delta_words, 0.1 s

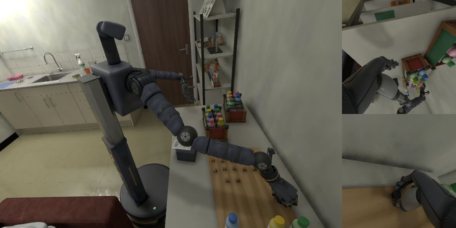R 379 746 388, 1 100 0, 78 0 -62, 22, tips 15 26 125, 24 63 126, 7 64 126, -10 40 66, -22 39 60. L 107 600 1197, 44 -7 -90, 4 -99 9, 96, tips 15 12 123, 21 -106 124, 4 -106 125, -13 -107 122, -28 -104 102. Base. Camera 1572, -7 54 84, 99 13 0

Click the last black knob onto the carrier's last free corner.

R right 0 close 16t501511497i499497498m500496497r500500498l501500498 L right 0
